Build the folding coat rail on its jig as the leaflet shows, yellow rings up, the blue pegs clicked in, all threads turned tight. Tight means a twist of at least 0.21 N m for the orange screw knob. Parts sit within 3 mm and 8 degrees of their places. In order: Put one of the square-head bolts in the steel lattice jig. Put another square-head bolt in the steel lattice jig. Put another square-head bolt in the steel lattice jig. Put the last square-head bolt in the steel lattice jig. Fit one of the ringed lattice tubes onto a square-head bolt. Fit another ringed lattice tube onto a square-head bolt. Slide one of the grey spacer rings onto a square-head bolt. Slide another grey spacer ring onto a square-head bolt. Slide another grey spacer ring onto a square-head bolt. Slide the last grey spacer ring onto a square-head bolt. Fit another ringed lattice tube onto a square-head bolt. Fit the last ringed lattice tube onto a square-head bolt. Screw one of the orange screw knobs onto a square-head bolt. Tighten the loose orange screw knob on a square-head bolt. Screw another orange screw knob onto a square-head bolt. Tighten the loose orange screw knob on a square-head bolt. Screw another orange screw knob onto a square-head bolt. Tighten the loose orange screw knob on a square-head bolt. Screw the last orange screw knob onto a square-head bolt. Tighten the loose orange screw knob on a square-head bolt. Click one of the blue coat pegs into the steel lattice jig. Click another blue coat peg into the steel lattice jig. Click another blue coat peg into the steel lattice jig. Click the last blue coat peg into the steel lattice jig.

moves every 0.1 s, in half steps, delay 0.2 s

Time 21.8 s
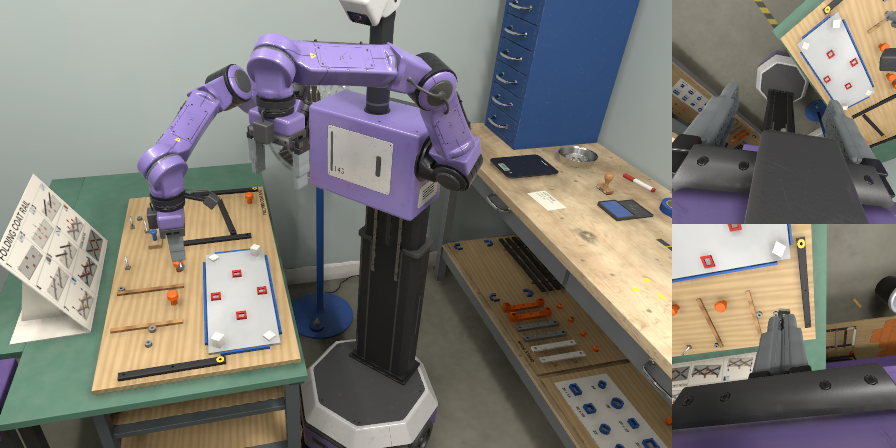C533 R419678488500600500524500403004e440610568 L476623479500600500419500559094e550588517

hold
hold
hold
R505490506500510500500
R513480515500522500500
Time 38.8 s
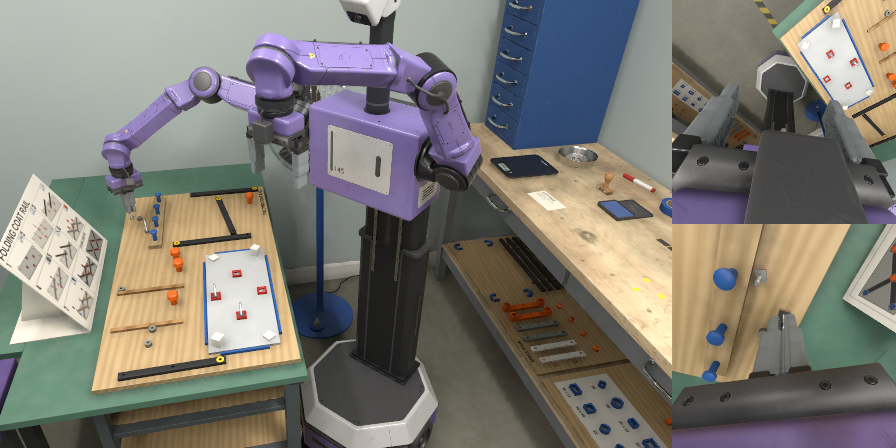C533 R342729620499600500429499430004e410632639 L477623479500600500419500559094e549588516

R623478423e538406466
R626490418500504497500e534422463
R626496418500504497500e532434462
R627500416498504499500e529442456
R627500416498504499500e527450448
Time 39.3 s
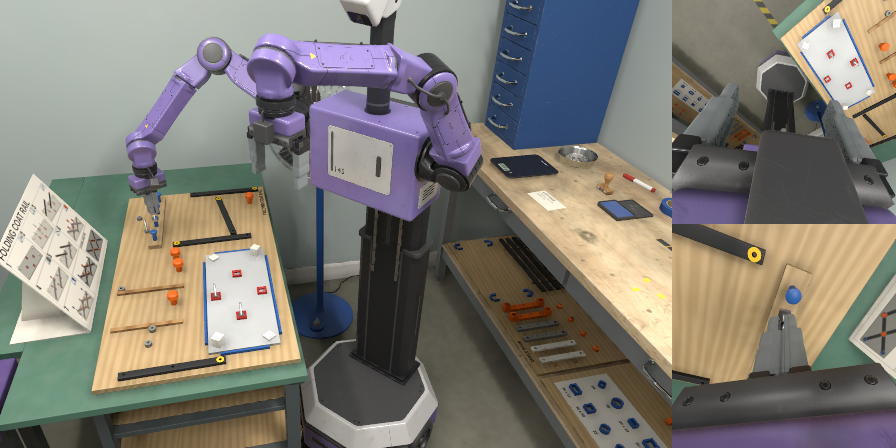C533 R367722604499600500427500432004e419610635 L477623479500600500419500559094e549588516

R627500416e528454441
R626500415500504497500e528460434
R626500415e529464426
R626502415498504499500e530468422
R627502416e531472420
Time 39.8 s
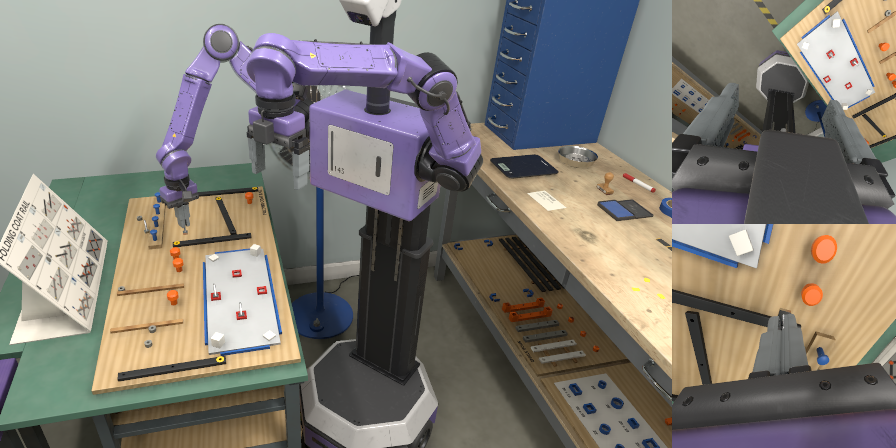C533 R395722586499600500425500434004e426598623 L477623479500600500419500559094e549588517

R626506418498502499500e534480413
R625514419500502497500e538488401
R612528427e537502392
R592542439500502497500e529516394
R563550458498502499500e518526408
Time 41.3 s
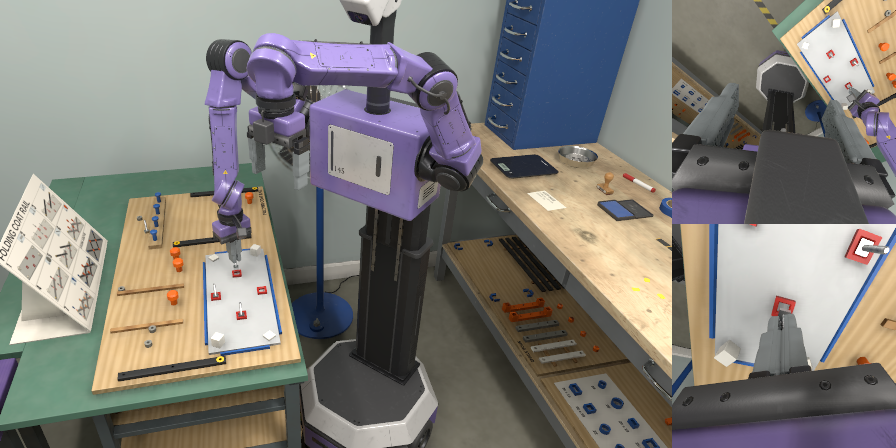C533 R434734561500600500422500437004e438597583 L477623479500600500419500559094e549587516

R502518501
R500512500
R500508500
hold
hold
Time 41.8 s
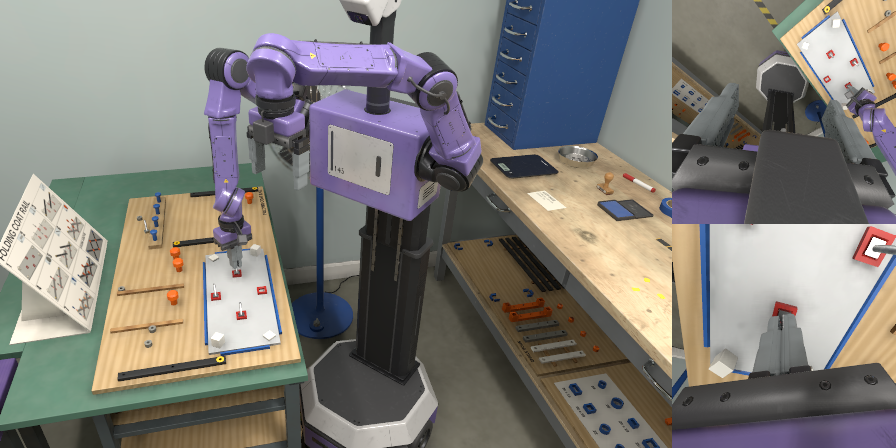C533 R434739561500600500422500437004e438601578 L477623479500600500419500559094e549587516

hold
R500500500500500500522
hold
hold
hold
R500496500
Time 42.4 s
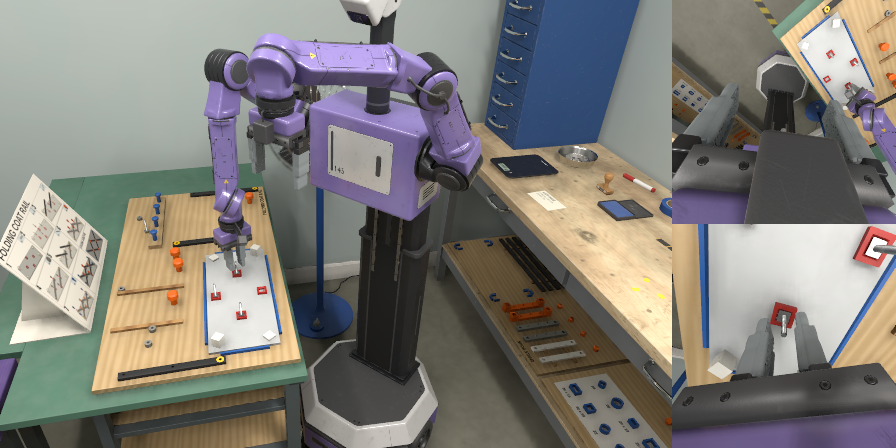C533 R434739561500600500422500437026e438602578 L477623479500600500419500559094e549587516

R500488500
R500478500
R502466501
R490456507500506500500
R470450522500518500500
R440458542500532500500e478474581
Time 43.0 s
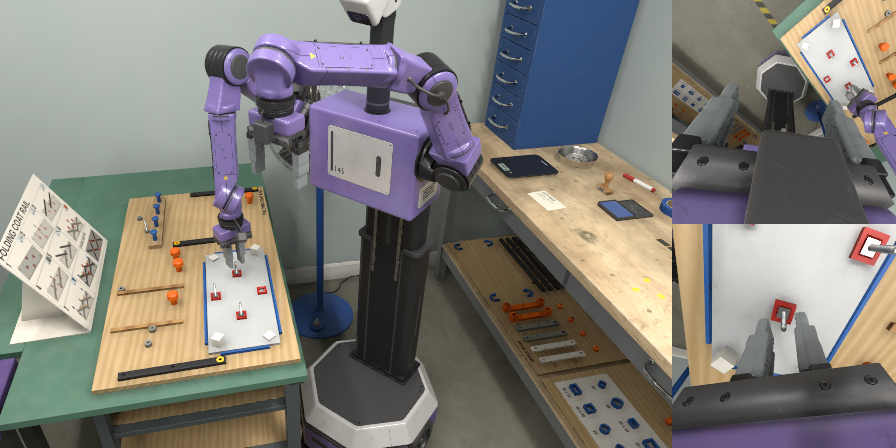C533 R434736561500600500422500437026e438599581 L477623479500600500419500559094e549587516

R410474565500540500500e464490586
R389490579500548500500e456504587
R377498587501552498500e453514587
R376502589503558500500e458520584
R375502588502560501500e463524578
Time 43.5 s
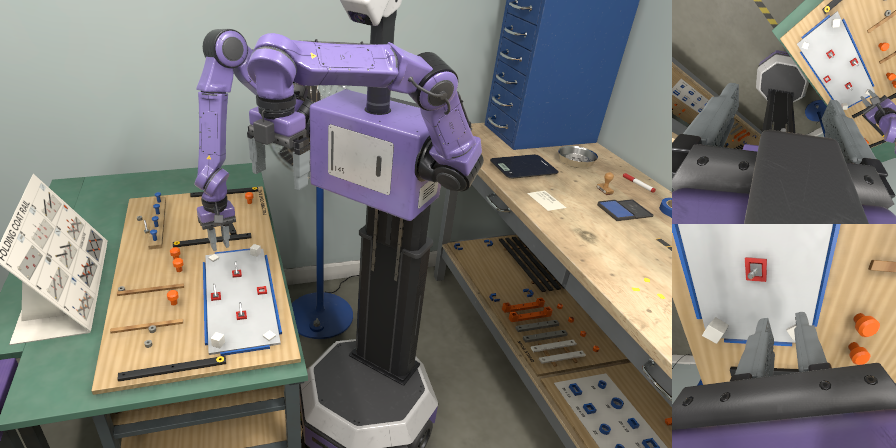C533 R419728571500600499410500457026e432595599 L477623479500600500419500559094e550587516

R375500588502562501500e469528570
R373500589502564501500e471530561
R373500589502566501500e473534552
R373500589502566501500e471538544
R375500588502562501500e471544538
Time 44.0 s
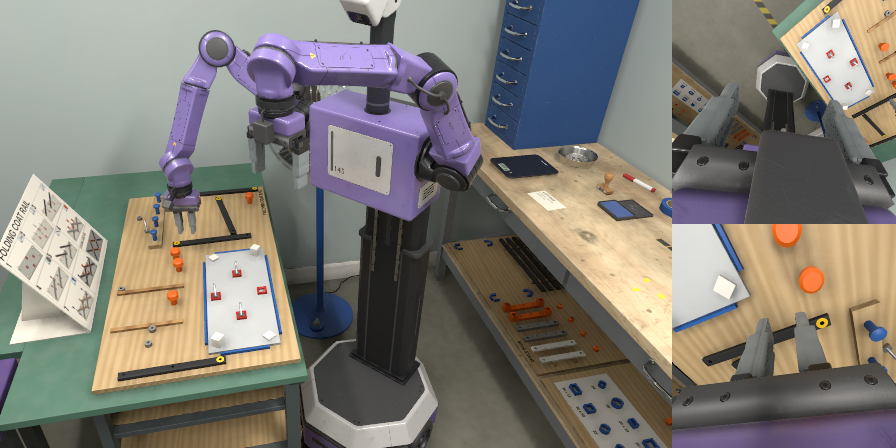C533 R391728590501600499400501503026e423600617 L477623479500600500419500559094e549588516

R375500588502560501500e470550532
R382502581500556503500e469556534
R396508574500552503500e470560532
R419518556500548503500e472560529
R445528539502542501500e477556523
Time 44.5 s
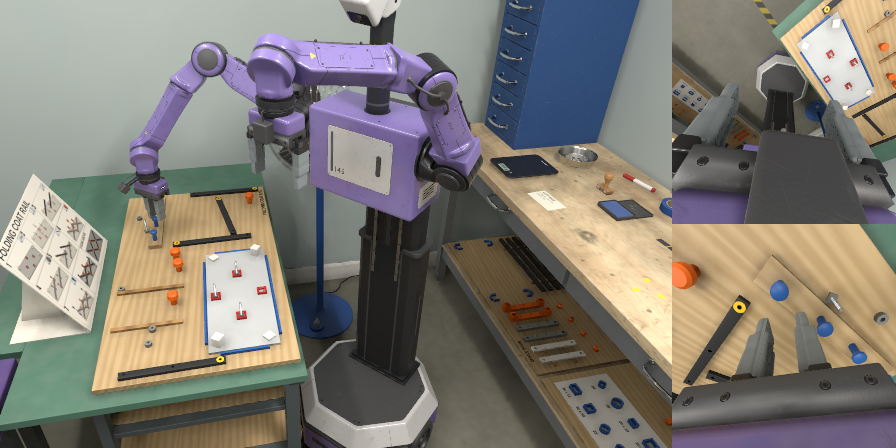C533 R363728609501600499413501549026e416611627 L477623479500600500419500559094e549588516

R470528520502530501500e483542515
R487518507502516501500
R496506502
hold
hold
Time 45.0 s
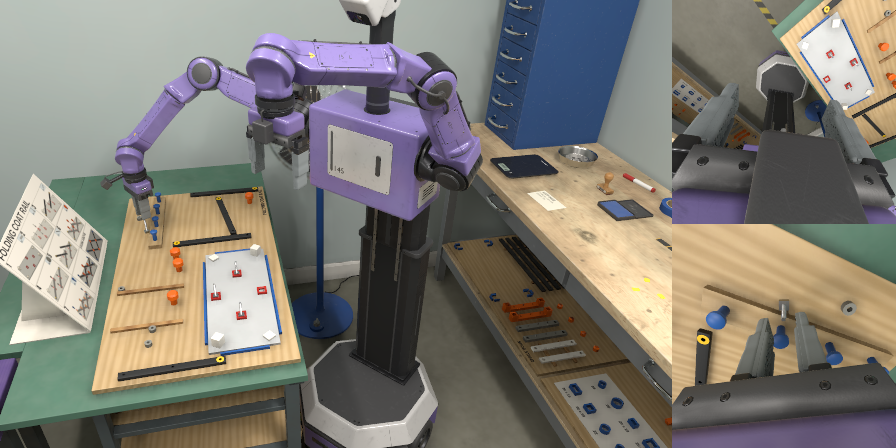C533 R351733618501600500430501572026e412622632 L477623479500600500419500559094e549587516

hold
R500508500
R501518498
R501530498
R503534500
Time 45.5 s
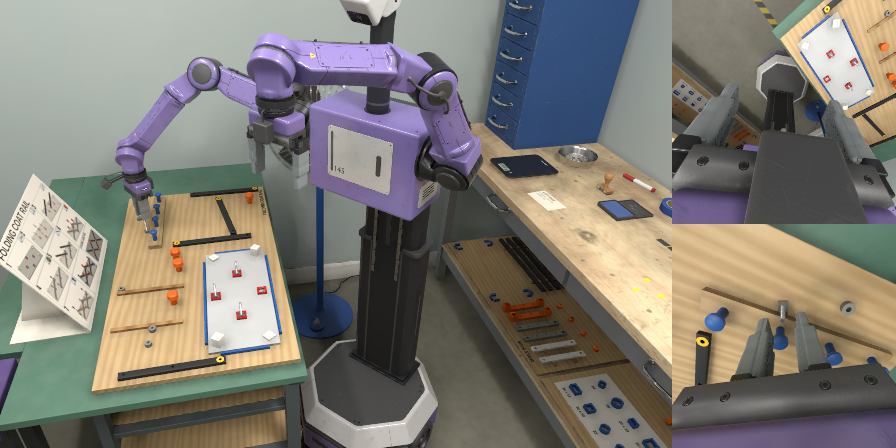C533 R351734618500600500430500572026e412622632 L477623479500600500419500559094e550587516

R503532500
R502522501
R500512500
R500504500500500500474
hold
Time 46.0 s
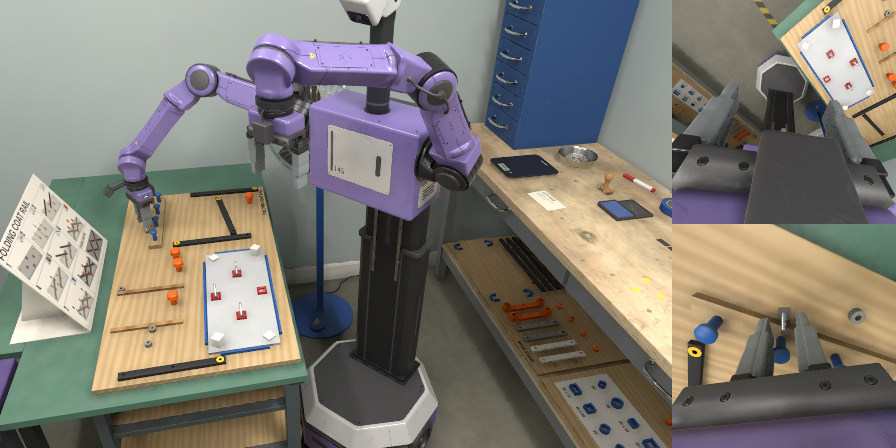C533 R352740618500600500430500572026e410627632 L477623479500600500419500559094e550587516

hold
hold
hold
hold
R500498500
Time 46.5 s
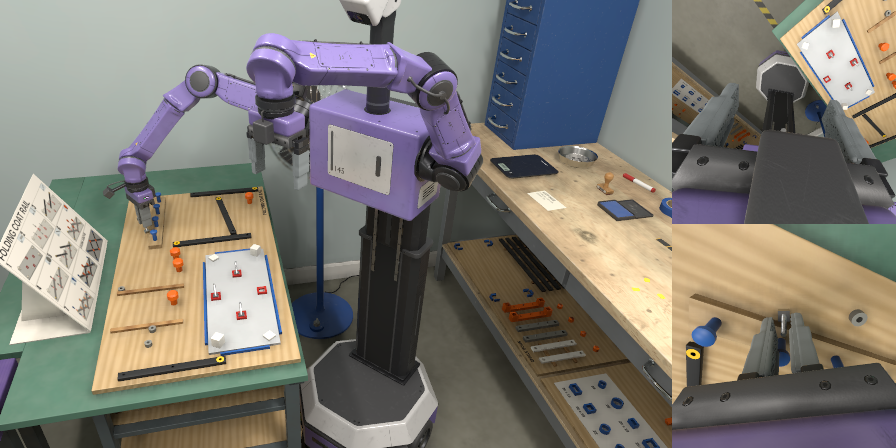C533 R352741618500600500430500572004e410627632 L477623479500600500419500559094e550587516

R500492500
R500482500
R502468501
R502456501
R503440500
R505430496e521450496
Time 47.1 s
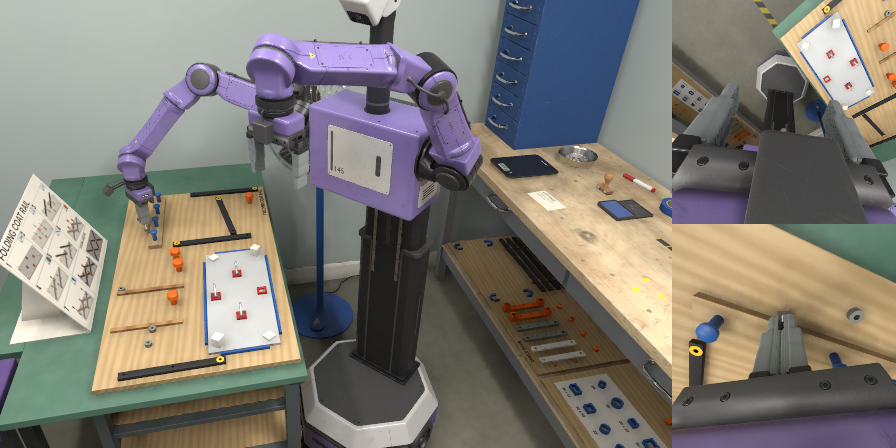C533 R351738618500600500430500572004e411625632 L477623479500600500419500559094e549587516

R527426481500502500500e530432488
R554432459500506500500
R590452433500508500500
R612474417501510498500
R623492408501510498500e540436445
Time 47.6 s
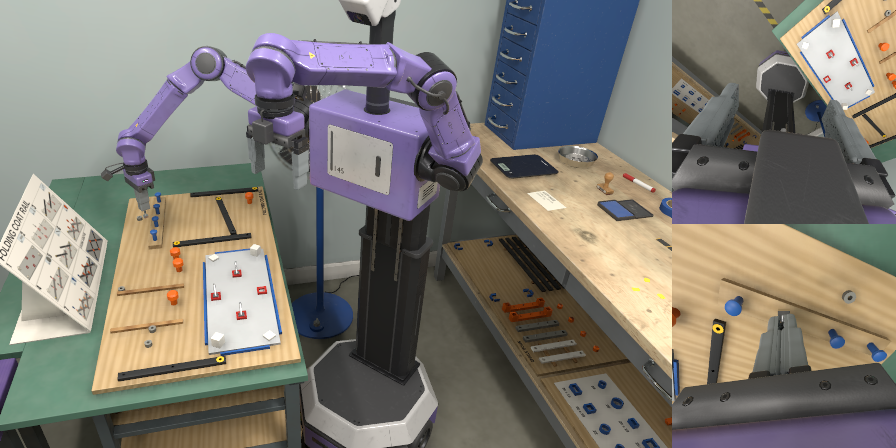C533 R356724615500600499431500573004e416612631 L477623479500600500419500559094e549587516

R626500405500510497500e539444436
R626502405498512499500e539452436
R626502405498512499500e535462444
R626500405500512500500e535466444
R627500406500512497500e534474446
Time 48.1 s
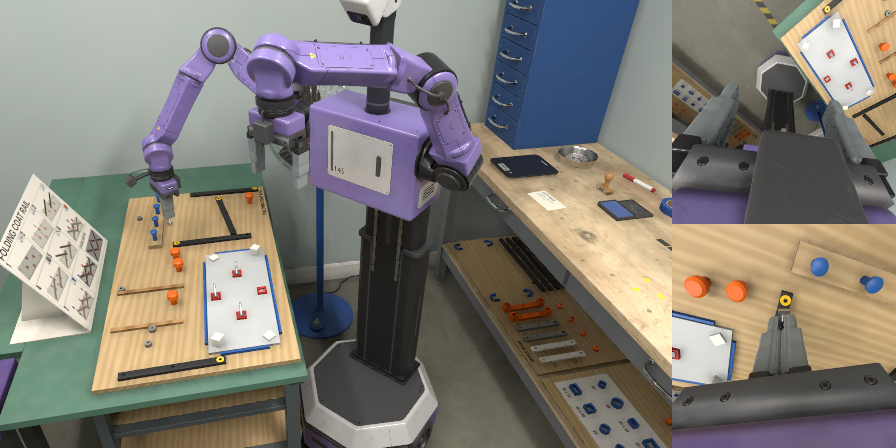C533 R382720595500600500437500578004e426598619 L477623479500600500419500559094e549588516

R627500406498514499500e533478444
R626502405498514499500e532484442
R627502403498514499500e536486434
R627502403500512497500e538492431
R627502403498512499500e537496432
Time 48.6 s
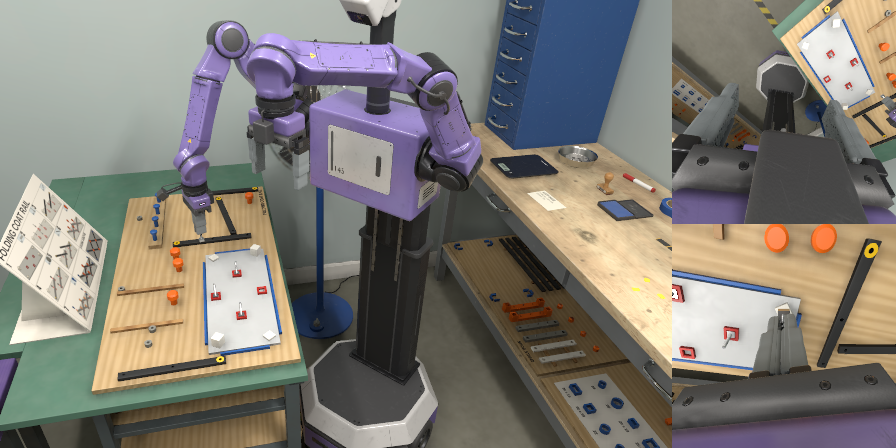C533 R410720575499600500446499584004e434591606 L477623479500600500419500559094e549587516

R626504405498512499500e538502431
R625512407498512499500e538510424
R618524412498512496500
R598540424497512498500
R575552442497510498500e528538418
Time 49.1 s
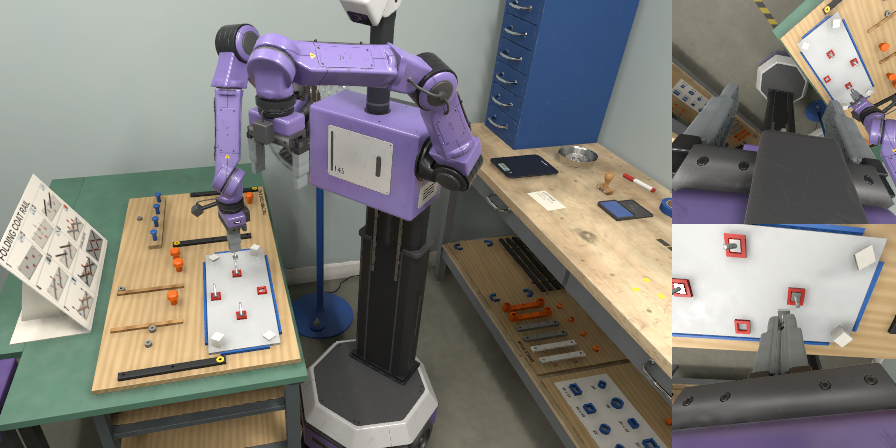C533 R438721554499600501454499589004e444590589 L477623479500600500419500559094e549588516

R548552464498508499500e516540434
R526546479498506499500e507536452
R510528490498504499500e505522474
hold
R501502498
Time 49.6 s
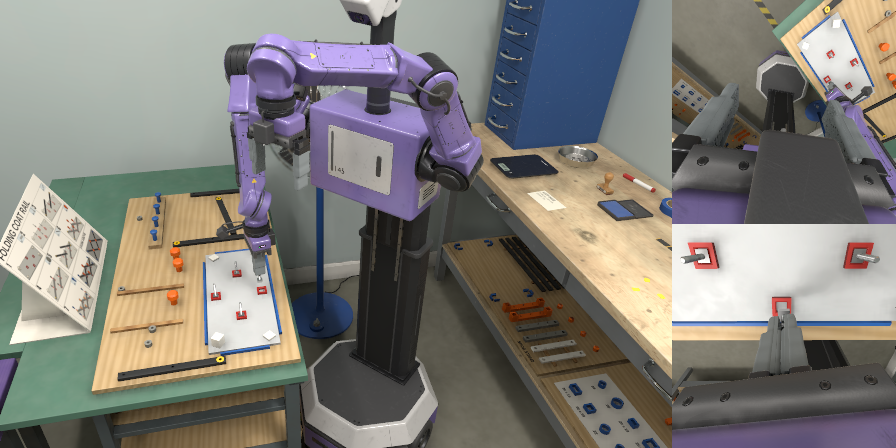C533 R453731543499600500461500592004e451598572 L477623479500600500419500559094e549587517

hold
hold
R500512500
R502524501500498500500
R502530501
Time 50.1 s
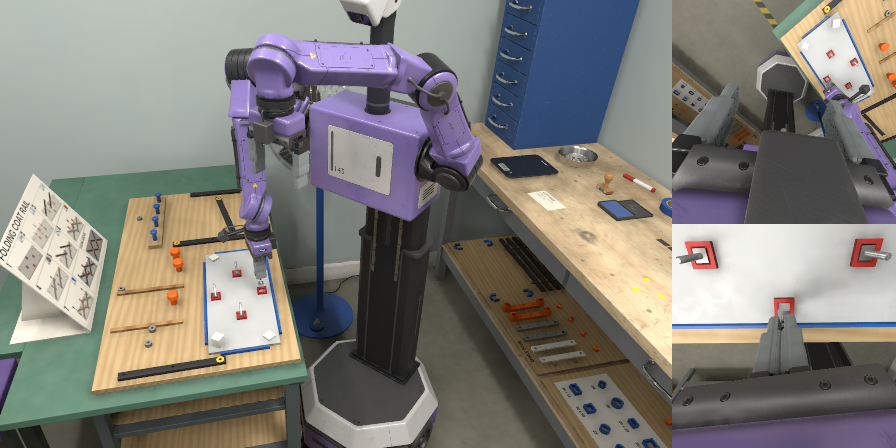C533 R454733542500600500462500592004e451599571 L477623479500600500419500559094e549588516

R503524500
R501518498
R500512500
R500508500
hold
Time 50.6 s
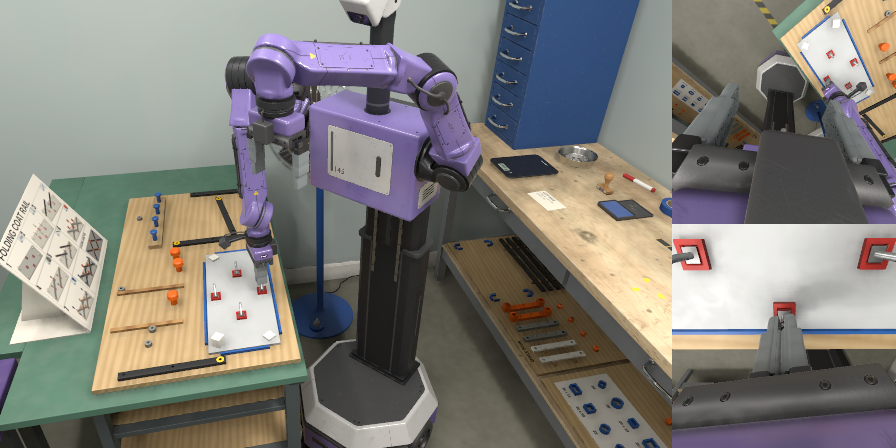C533 R454738543500600500461500592004e452603567 L477623479500600500419500559094e549588516

hold
R500500500500500500522
hold
hold
hold
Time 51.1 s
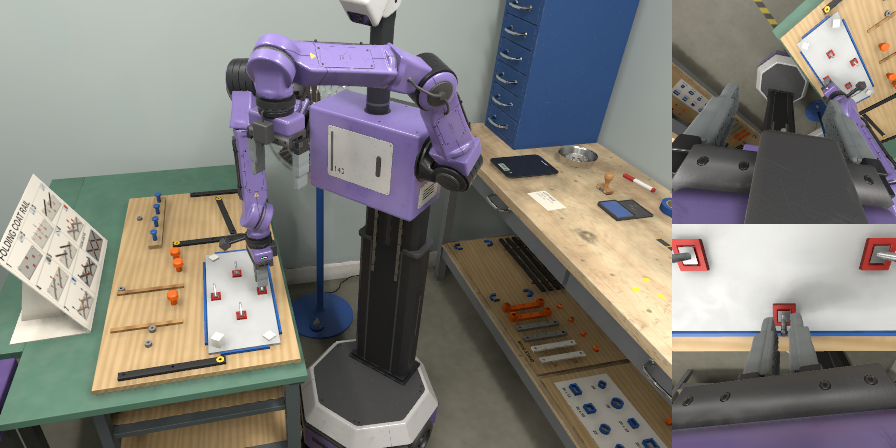C533 R454739543500600500461500592026e452603566 L477623479500600500419500559094e549588516

hold
R500488500
R500476500
R500458500
R502452501
R502462501
hold
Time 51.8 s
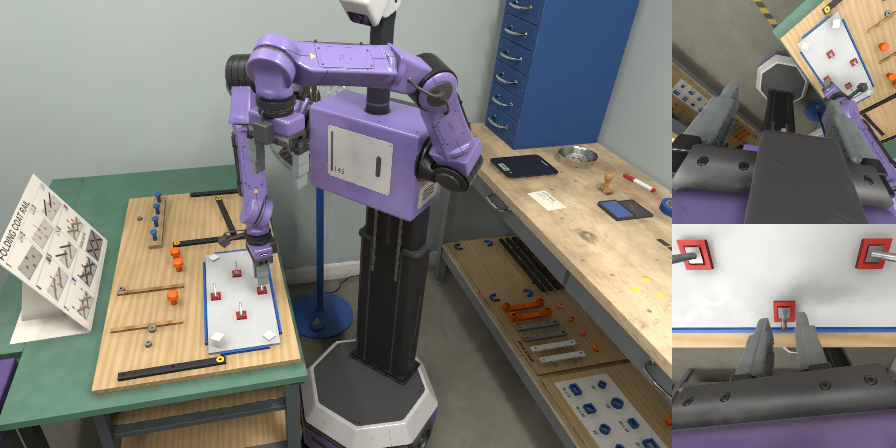C533 R454735542500600500461500592026e451601569 L477623479500600500419500559094e549588516

R500496500
hold
hold
B500500499
B500500492
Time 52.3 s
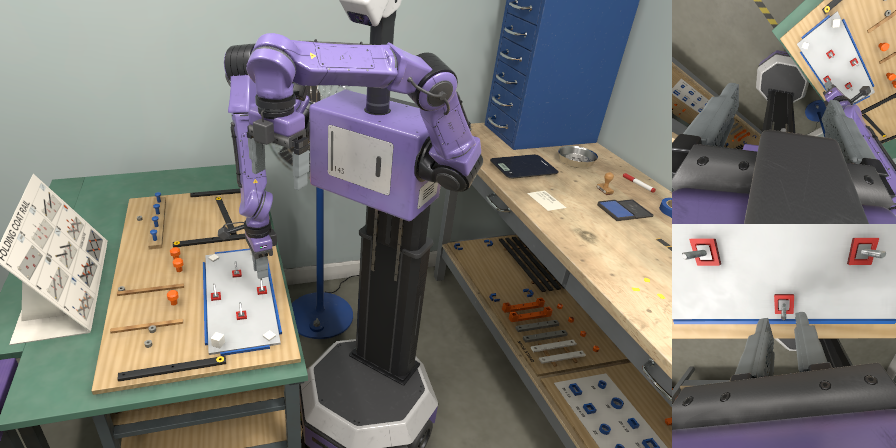C533 R454730543500600500461500592026e451597573 L477623479500600500419500559094e549588516

B500500478
B500500462
R496500502 L495500504 B500500448
B500500437
R498500503 B500500428
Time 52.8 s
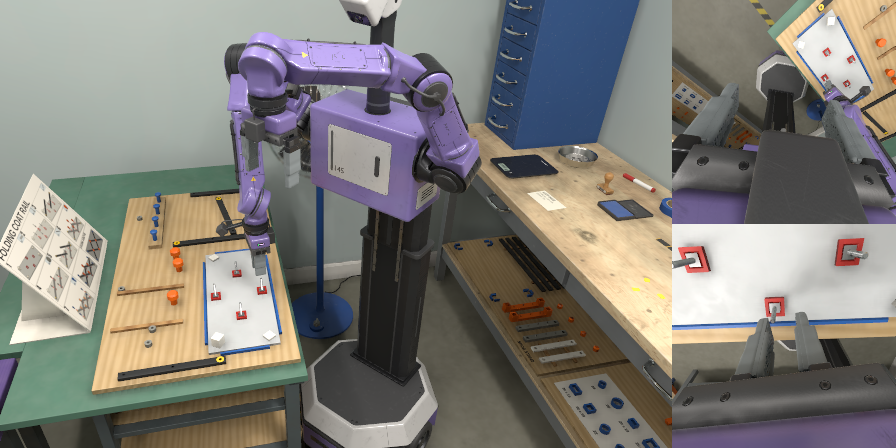C533 R452730547500600500466500594026e450597578 L471623482500600500422500563094e545588516

B500500424
B500500424
R502498501 B500500428
L500500500 B500500434
B500500444
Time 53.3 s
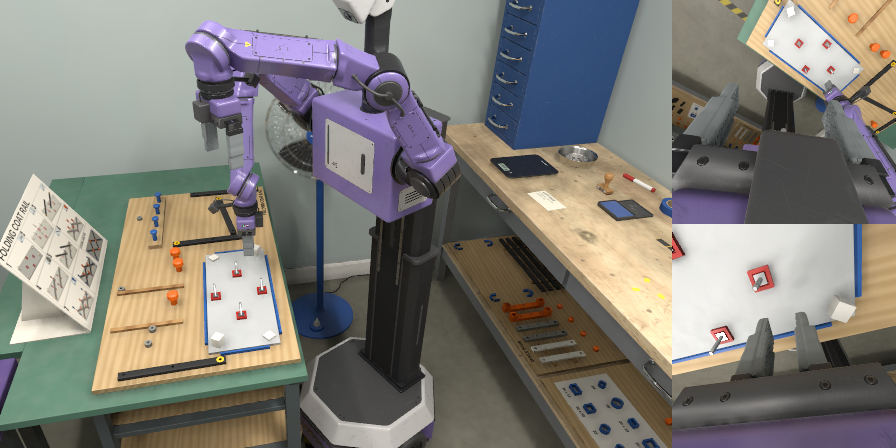C533 R442731570500600500490500600026e448597601 L444623503500600500440500580094e525588517

B500500457
R501500498 L502498497 B500500473
B500500488
R502500494 L505500494
hold
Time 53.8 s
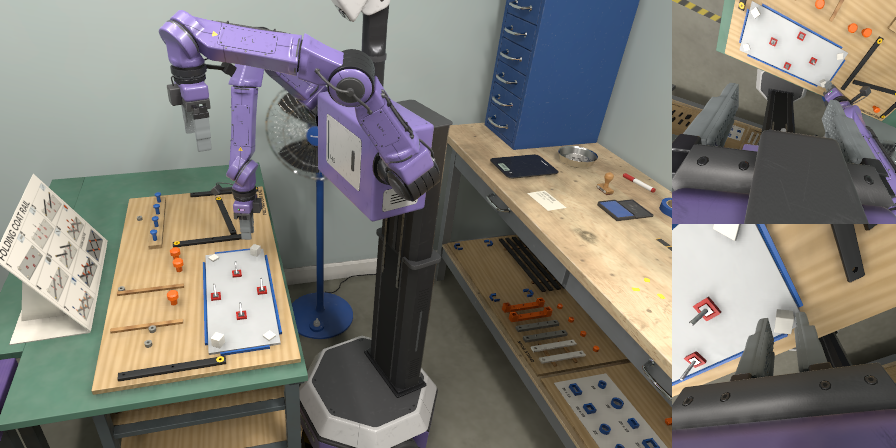C533 R439730589500600500509500600026e451597617 L429623522500600500456500590094e511588521

hold
hold
hold
hold
hold
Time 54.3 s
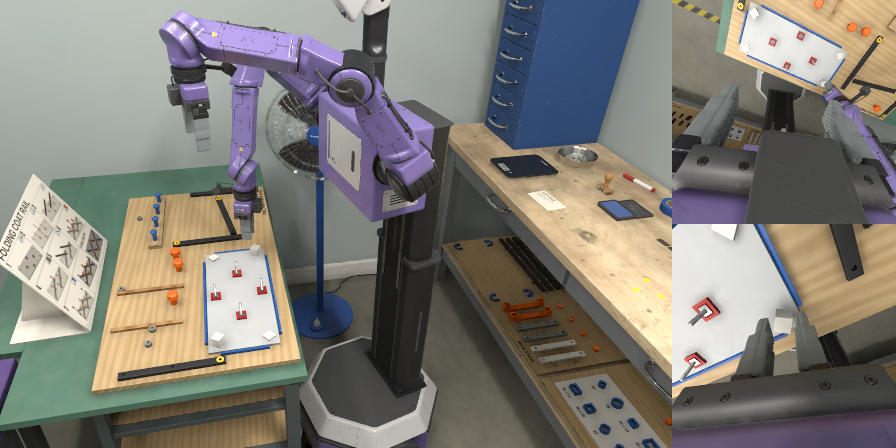C533 R439730588500600500509500600026e451597617 L429623521500600500456500590094e511588520

hold
R494490505500494500512
R485480513500488500500
R464478530500482500500
R445486549500480500500
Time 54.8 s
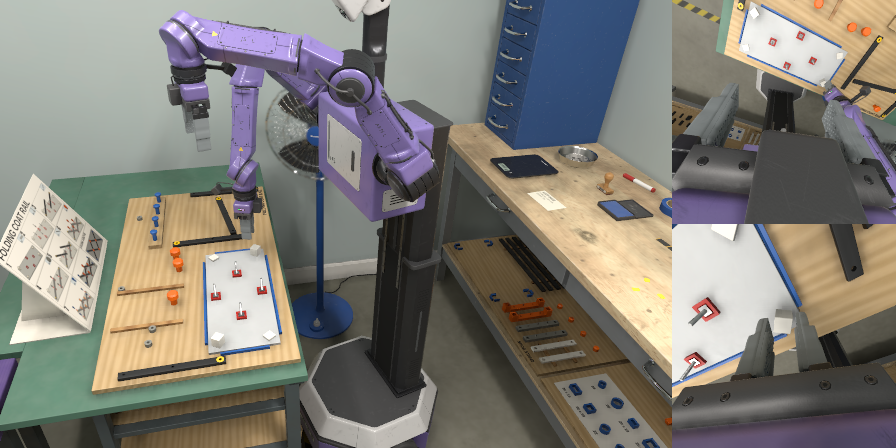C533 R439730588500600500508500600032e451597618 L429623521500600500456500590094e511588520

R420498567500476500500
R406510579500476500500
R412530576500476500500
R431548560500476500500
R459556537502478501500e464546505
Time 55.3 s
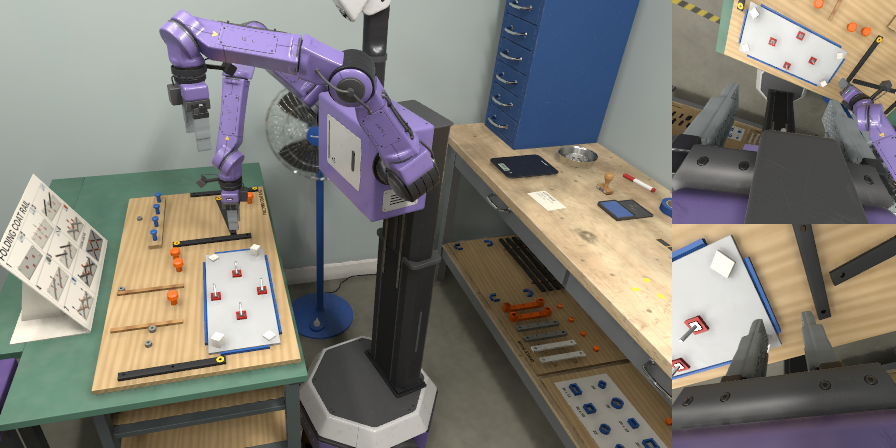C533 R426728599500600499492501600038e444598634 L429623522500600500456500590094e511588520

R479552517502482501500e472538484
R492534504
hold
hold
hold
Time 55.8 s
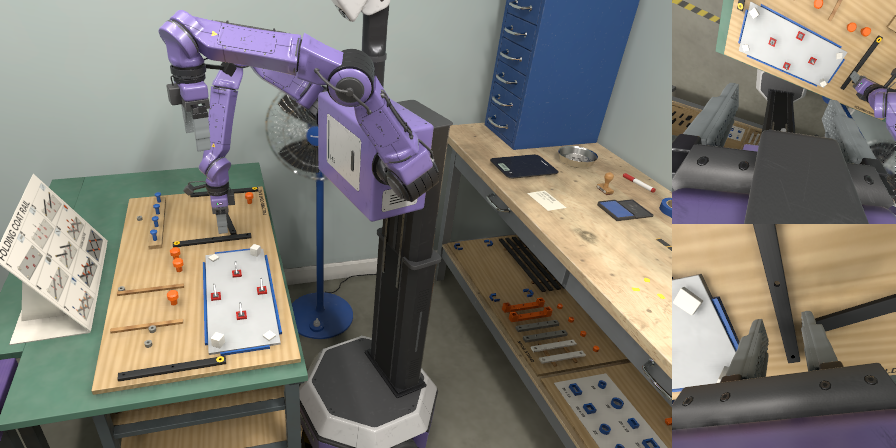C533 R416738608501600500477500597038e436607638 L429623522500600500456500590094e511588520

R503510500
R503522500
R501536498
R501542498
R501538498
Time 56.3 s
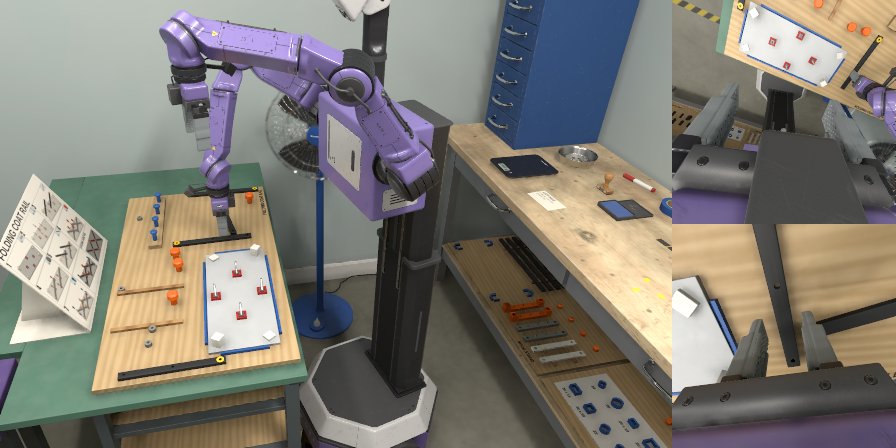C533 R416740608500600500477500597038e435609636 L429623522500600500456500590094e511588520

R502528501
R500514500499498502500
R500504500499498502462
hold
hold
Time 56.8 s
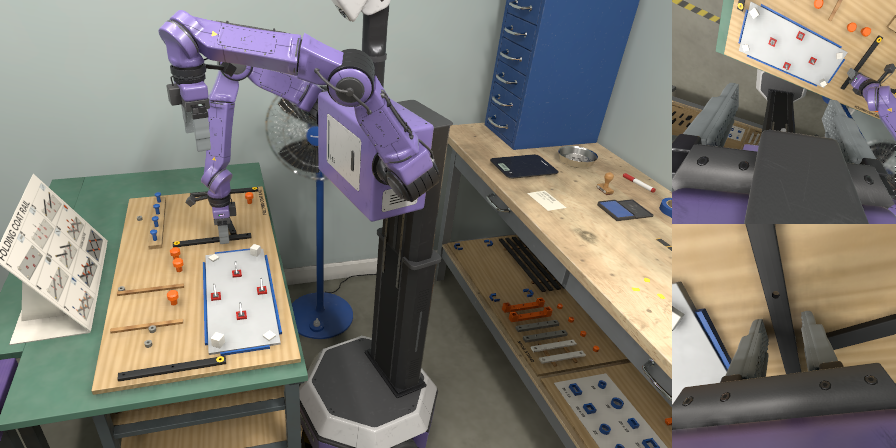C533 R416748608500600500477500597038e432614633 L429623522500600500456500590094e511588520

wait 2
R500492500
R500484500
R500470500
R502458501
R501442498
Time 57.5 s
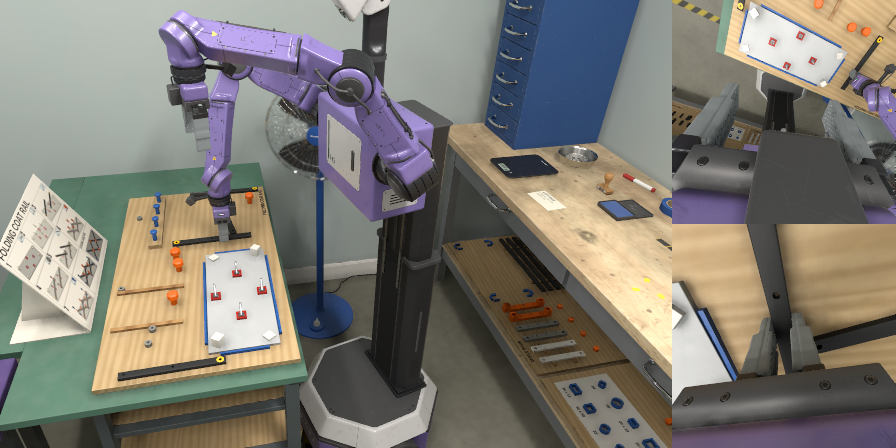C533 R416747608500600499476500597019e433613633 L429623522500600500456500590094e511588520

R502432497501502498500
R507424478501512498500
R511426453500522500500e536454495
R516440417500534500500e533466457
R521460390500540500500
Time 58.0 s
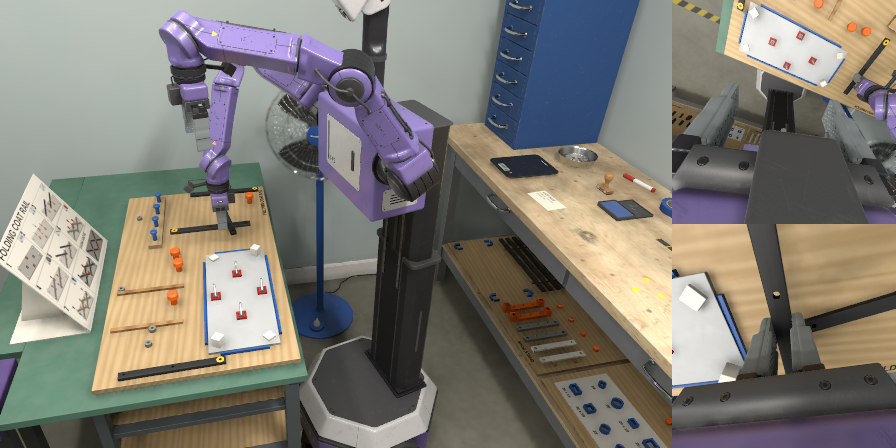C533 R416736607500600500477500597019e437605640 L429623522500600500456500590094e511588520

R526480371500546500500
R528494365500550500500
R528498365498552499500
R530500366498554499500
R528500368497554500500e517530419
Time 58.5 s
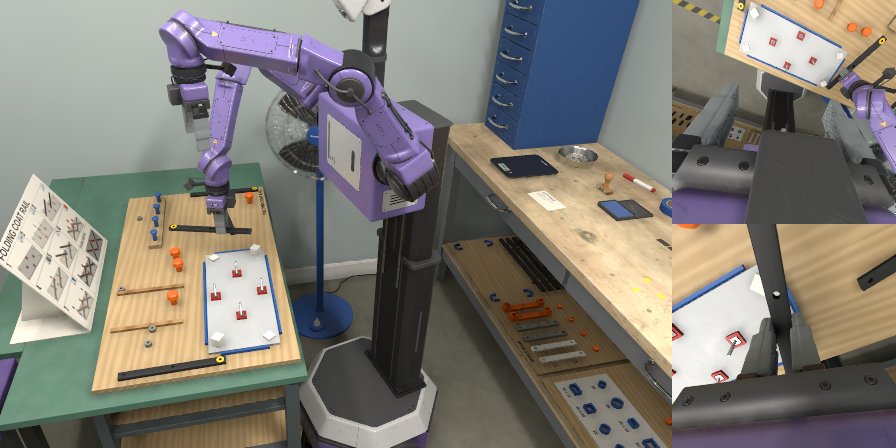C533 R421725583500600501510500600019e444601625 L429623521500600500456500590094e511588521

R527502372499552502500e509538429
R522508389499548502500e504542442
R518514411500546500500e498544453
R511524440497540500500e493540470
R506526466497534500500e488534483
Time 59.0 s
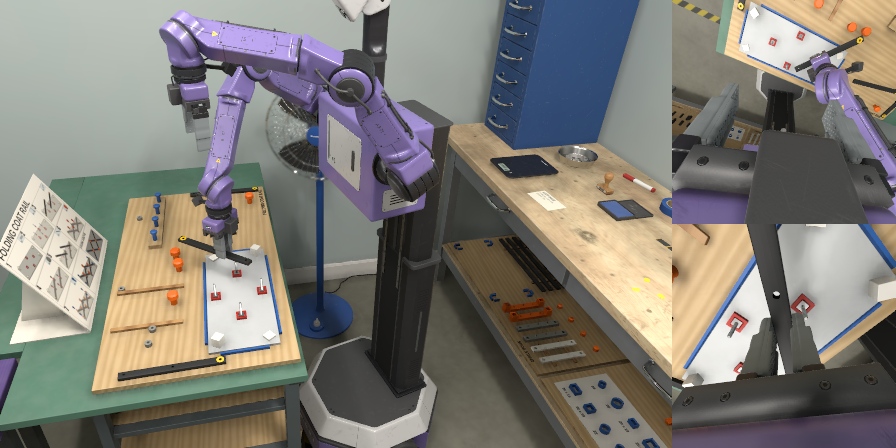C533 R427726557500600500546500589019e447608607 L429623522500600500456500590094e511588521

R501520488499520502500e490522493
hold
R500500500500502500500
hold
hold
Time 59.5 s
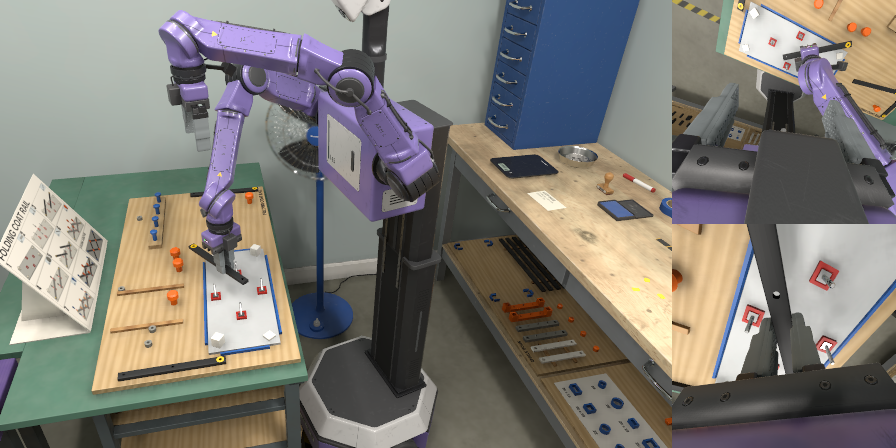C533 R429730546500600500567500574019e445615603 L429623522500600500456500590094e511588520

R508502506
R517504513
R533506526
R543508533
R546508535
R541508532500498500500
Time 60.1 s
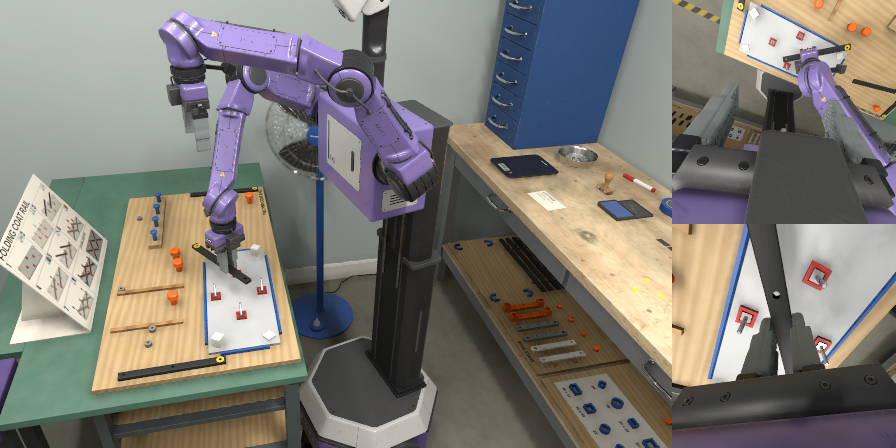C533 R432731548500600500567500574019e446614603 L429624522500600500456500590094e511588520

R530506523
R519504515
R508506506
R503508502
R502512501
